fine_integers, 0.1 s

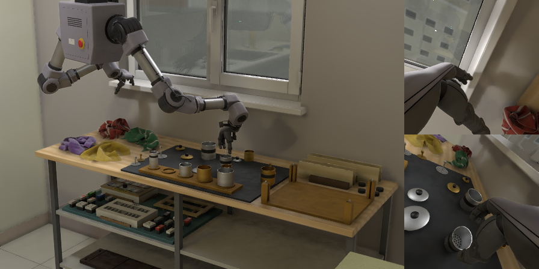R 435 -419 111, 0 -1 -100, 34 94 -1, 69, tips 15 5 124, 24 88 125, 5 89 125, -11 40 66, -27 38 59. L 380 337 285, 21 55 -81, -94 -10 -31, 96, tips 15 12 123, 26 -105 124, 5 -106 125, -16 -106 122, -40 -102 103. Base. Camera -1397 -2357 970, 63 72 -28, 76 -65 1
43500,-41892,11062,5500,30913,-95,6901,1453,453,12430,2427,8822,12509,500,8886,12523,-1129,3989,6575,-2706,3766,5911,38006,33731,28531,-19548,16032,2661,9600,1502,1199,12309,2592,-10542,12444,500,-10618,12530,-1612,-10633,12168,-3972,-10202,10319,0,0,0

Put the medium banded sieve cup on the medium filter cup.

43567,-41817,10362,5511,30905,-106,6903,1463,458,12432,2427,8816,12505,500,8903,12525,-1131,3988,6585,-2709,3764,5919,38019,33731,28543,-19546,16033,2665,9600,1500,1197,12309,2592,-10542,12444,500,-10618,12530,-1612,-10633,12168,-3972,-10201,10319,4,-16,0
